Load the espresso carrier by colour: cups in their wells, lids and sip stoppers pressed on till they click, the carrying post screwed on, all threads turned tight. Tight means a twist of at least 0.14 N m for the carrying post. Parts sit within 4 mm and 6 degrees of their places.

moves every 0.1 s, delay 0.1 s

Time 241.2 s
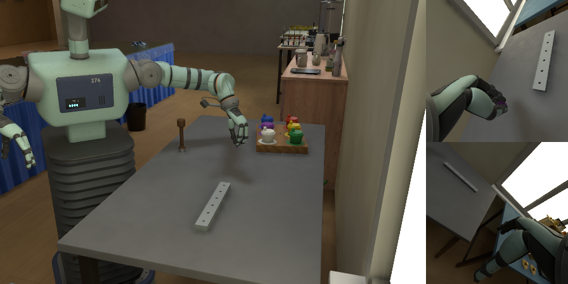C521 R379591458500600500589500454081t513490603i518589604m503590605e292574487 L519611546500600500432501574003t513471604i520456606m506455606e504579635

L518499552e476515540
L518499553501500500500
L518499553
L518499552
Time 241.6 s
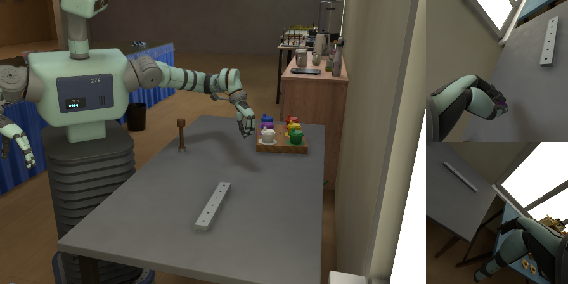C521 R379591458500600500589500454081t513490603i518589604m503590605e292574487 L527611568500600500433500574003t513471604i520456606m506455606e494585653

L518500552
L518500552
L518499552e478511516
L518499553
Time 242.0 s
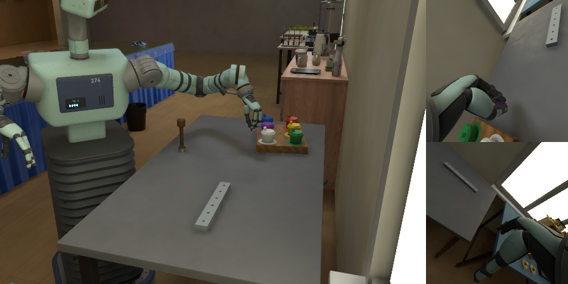C521 R379591458500600500589500454081t513490603i518589604m503590605e293574487 L536611593500600500433500574003t513471604i520456606m506455606e480592666

L518500553
L518499552
L518499552
L517501551e492503504
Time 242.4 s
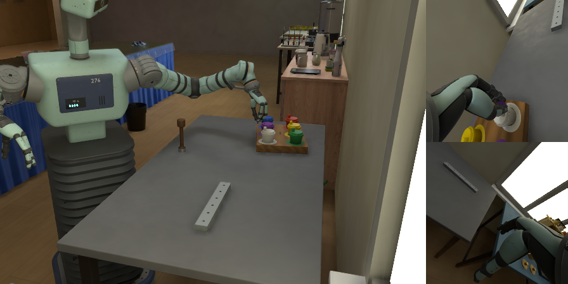C521 R379591458500600500589500454081t513490603i518589604m503590605e293574487 L545611616500600500433500574003t513471604i520456606m506455606e473593671

L516504548e495505501
L514505542
L511506535
L507504524
